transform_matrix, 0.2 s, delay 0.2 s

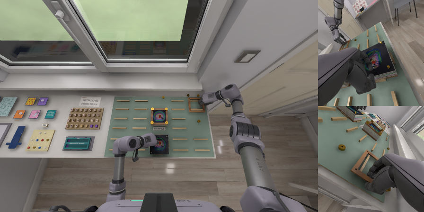R 535 -353 29, 0 0 -100, 1 100 0, 19, tips 15 29 124, 22 64 125, 5 63 126, -11 40 66, -27 38 59. L 239 49 50, -5 0 -100, -28 96 1, 2, tips 15 -32 108, 22 -56 109, 5 -44 67, -12 -42 59, -27 -39 54. Base. Head 0 69. Camera 216 0 814, 36 0 -93, 0 -100 0
right matrix: -1.000 0.007 0.001 0.535 0.007 1.000 -0.005 -0.353 -0.001 -0.005 -1.000 0.029; gripper: 0.019; thumb: 0.015 0.029 0.124; index: 0.022 0.064 0.125; middle: 0.005 0.063 0.126; ring: -0.011 0.040 0.066; little: -0.027 0.038 0.059
left matrix: -0.959 -0.279 -0.045 0.239 -0.279 0.960 -0.004 0.049 0.045 0.009 -0.999 0.050; gripper: 0.002; thumb: 0.015 -0.032 0.108; index: 0.022 -0.056 0.109; middle: 0.005 -0.044 0.067; ring: -0.012 -0.042 0.059; little: -0.027 -0.039 0.054
base: 0.000 0.000 0.000
head: 0.002 1.198

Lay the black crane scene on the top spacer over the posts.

right gripper: 0.000; thumb: 0.015 0.035 0.124; index: 0.021 0.055 0.126; middle: 0.005 0.054 0.126
left matrix: -0.959 -0.279 -0.045 0.239 -0.279 0.960 -0.004 0.049 0.044 0.009 -0.999 0.054; gripper: 0.012; thumb: 0.015 -0.027 0.108; index: 0.022 -0.065 0.109; middle: 0.005 -0.044 0.074; ring: -0.012 -0.040 0.066; little: -0.027 -0.038 0.060
head: -0.001 1.198
